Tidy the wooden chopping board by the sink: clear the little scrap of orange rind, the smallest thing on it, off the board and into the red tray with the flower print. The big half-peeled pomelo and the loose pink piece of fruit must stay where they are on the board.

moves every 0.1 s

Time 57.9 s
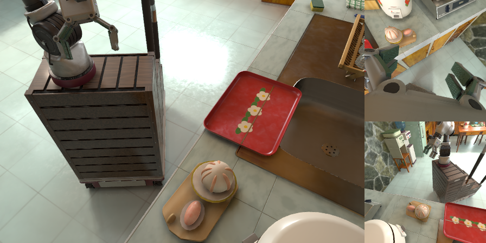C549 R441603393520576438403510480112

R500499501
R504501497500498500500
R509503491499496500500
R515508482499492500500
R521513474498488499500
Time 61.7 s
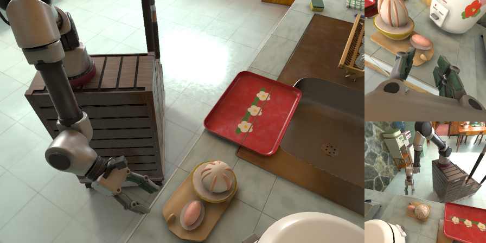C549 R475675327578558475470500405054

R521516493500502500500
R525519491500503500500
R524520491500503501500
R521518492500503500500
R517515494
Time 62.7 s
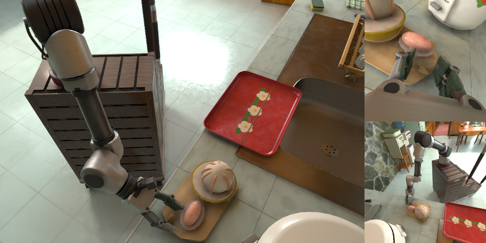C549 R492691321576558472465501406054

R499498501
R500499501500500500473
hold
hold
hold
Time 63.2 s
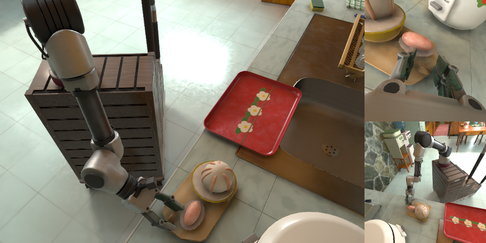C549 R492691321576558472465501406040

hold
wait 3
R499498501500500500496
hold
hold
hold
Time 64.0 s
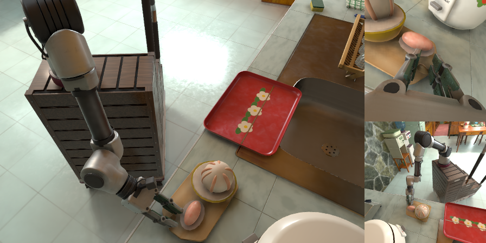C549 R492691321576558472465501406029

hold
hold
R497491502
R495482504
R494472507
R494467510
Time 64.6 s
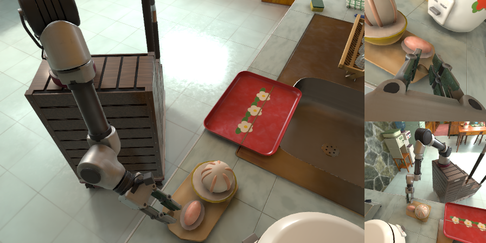C549 R490685322576558472465500406029

R497467510
R500473510
R501485507
hold
hold
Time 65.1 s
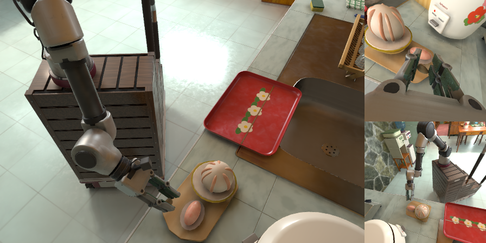C549 R490674326576558472465501406029

hold
R504493508499499500500
R509488516499497500500
R516484526500495501500
R521483534500493501500
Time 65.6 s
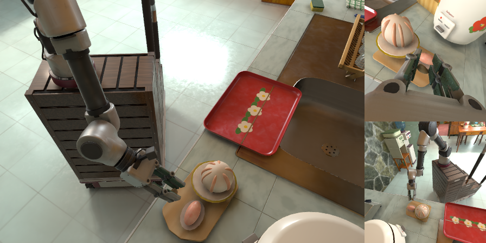C549 R495670333577559475470500405029

R525481541500492500500
R526483544500492500500
R527486545500492500500
R528489546500491500500
R528492547501491500500
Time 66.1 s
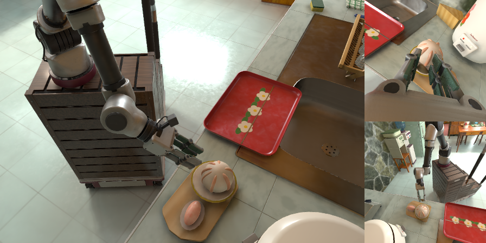C549 R509663357580559487484499401029

R528494547501492500500
R527497547500492500500
R527499546500491499500
R527501546500491500500
R528504546500492500500
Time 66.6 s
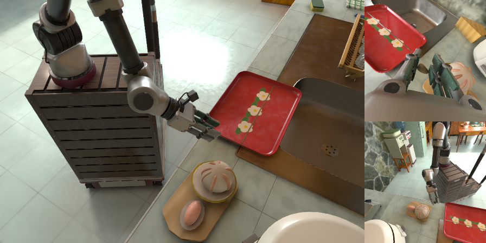C549 R523663381581559499499499400029

R528507546500492500500
R527510546500491500500
R526513545500491500500
R526516543500492500500
R525520540500492500500
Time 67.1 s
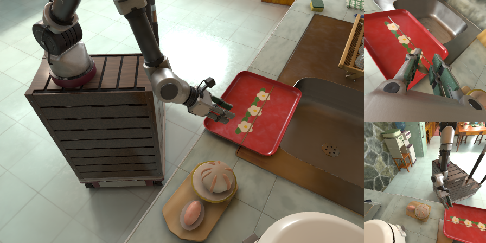C549 R538670404580560510514499401029

R523523536500492500500
R519525531500493500500
R516525525500494499500
R512524519500496499500
R509523513500498500500
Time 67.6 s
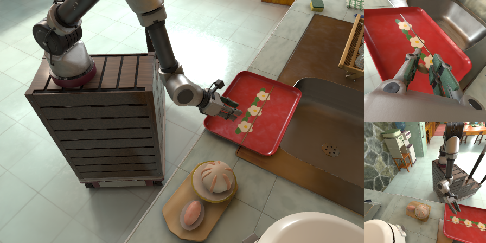C549 R547684418578559519524499403029

R506520509500499500500
R503517506
R502512504
R501507503500500500525
R500503502
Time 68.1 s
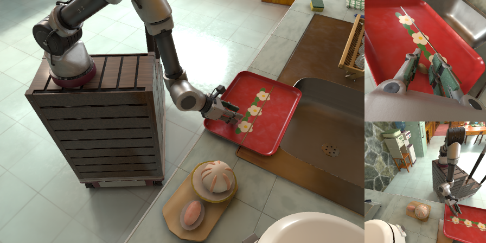C549 R549692420578559519524499403029

hold
hold
hold
hold
hold
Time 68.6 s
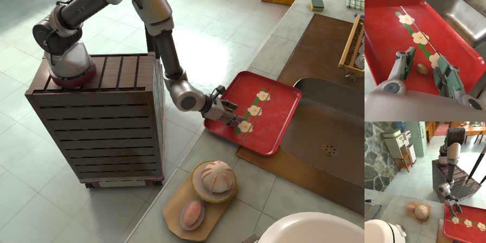C549 R549692420578559519524499403054

hold
hold
hold
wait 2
R496490500
R492481499
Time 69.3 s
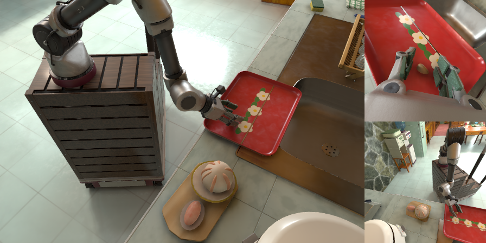C549 R549691420578559519524499403054

R486470498
R482463497
R478459495
R477459495
R480466496
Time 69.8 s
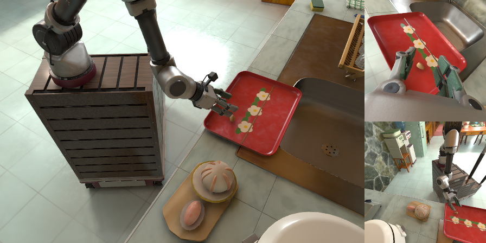C549 R539673418578559519524499403054

R484475497
R491486499
hold
hold
hold
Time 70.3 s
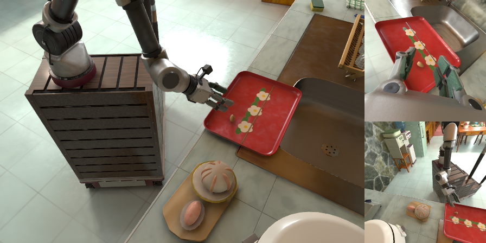C549 R535667417578560519524499403054

hold
hold
hold
hold
hold
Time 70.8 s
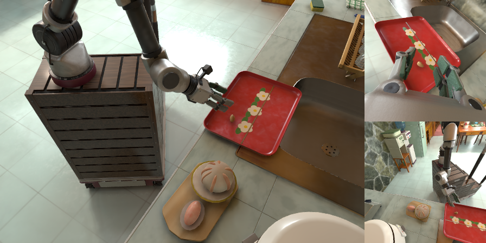C549 R535667417578559519524499403054

done
